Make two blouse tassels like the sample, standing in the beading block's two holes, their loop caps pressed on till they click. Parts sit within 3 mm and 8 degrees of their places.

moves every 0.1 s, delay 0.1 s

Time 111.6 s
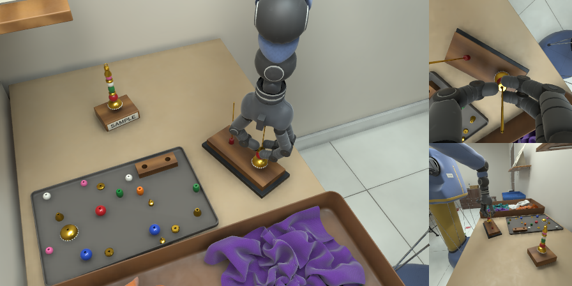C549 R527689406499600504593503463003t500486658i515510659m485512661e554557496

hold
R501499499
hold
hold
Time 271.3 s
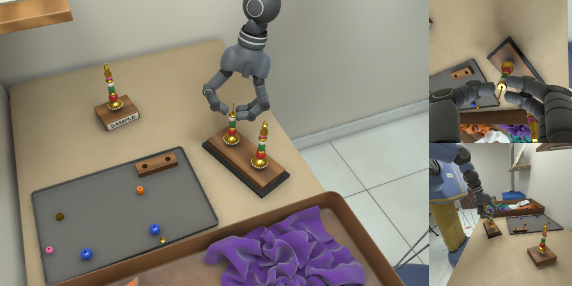C549 R511678425481596478598518494016t500480659i515518660m485518660e588565528

R501465498500502500500e504486499
R498461494500505499500m500501500
R486472483499510497500
R475490472498515496500
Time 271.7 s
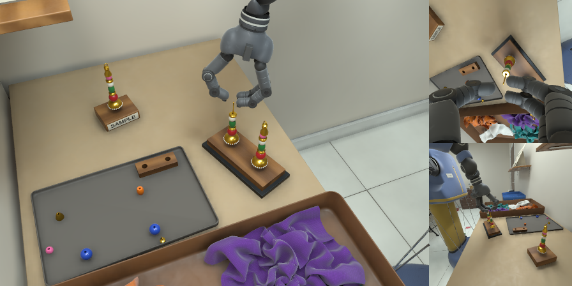C549 R509663423480596478598518488017t500479659i515519660m485519660e585558526

R468504466498517496500
R468510465498517496500e460496467
R470511466497517497500e463497466
R470510467497518498500e466503468
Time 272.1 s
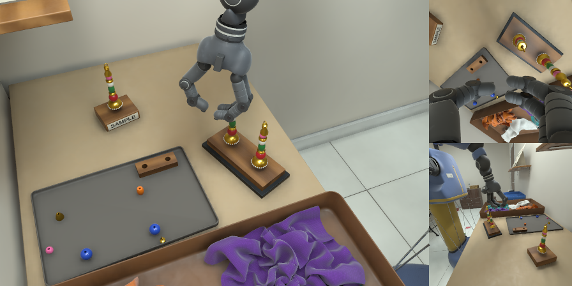C549 R497665410481596480593511466017t500479659i515519660m485519660e571556514

R470511467497518498500e467508468
R469512466496517498500e469509468
R468512466496517498500e471510468
R469512467496518499500e473512468
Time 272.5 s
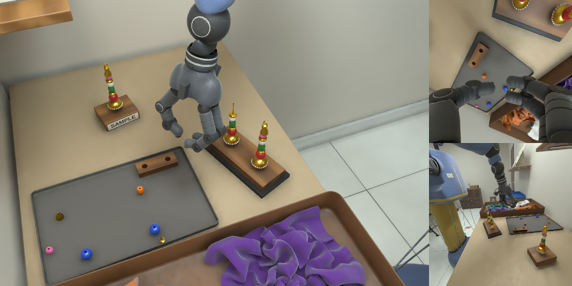C549 R483671395481596481581505441017t500479659i515519660m485519660e556557498

R469511466496518499500e475514469
R469511467496517499500e476515468
R469511467495517500500e478517469
R469511467495518501500e479518468
